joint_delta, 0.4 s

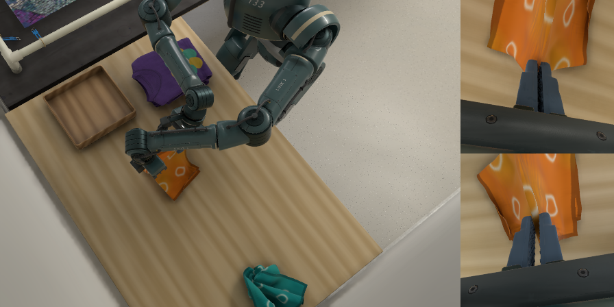R joints 82 -16 -89 67 -122 85 80, 479 181 904, 41 4 -91, 8 -100 -1, 7. L joints 90 24 -96 57 98 -92 -142, 574 193 902, -14 -1 -99, -9 100 0, 3. Torso joints 360. Base. Camera 789 751 2298, -28 -30 -91, -80 60 4

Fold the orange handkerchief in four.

R552513547524542544471497 L556497502496532452521498
